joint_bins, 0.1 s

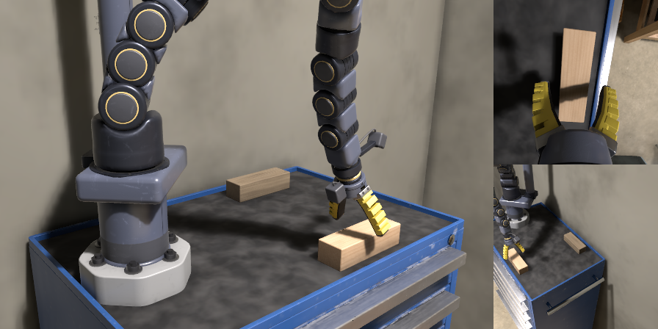R joints -12 14 18 34 20 -6 98, 347 113 1025, 26 26 -93, 71 -71 0, 65. Camera 230 -677 1357, -9 95 -29, 100 9 0

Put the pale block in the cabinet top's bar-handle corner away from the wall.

125 130 132 127 124 127 126 185
